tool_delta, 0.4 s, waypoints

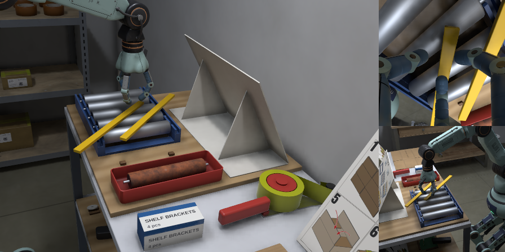R -141 483 1050, -1 100 1, 71 1 -70, 37, tips 0 -28 145, 23 13 145, -22 13 145. Base. Camera 596, 3 48 88, 100 -7 0

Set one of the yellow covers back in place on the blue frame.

R491591502499500453508t500497501i504502502m496503502 B500500500
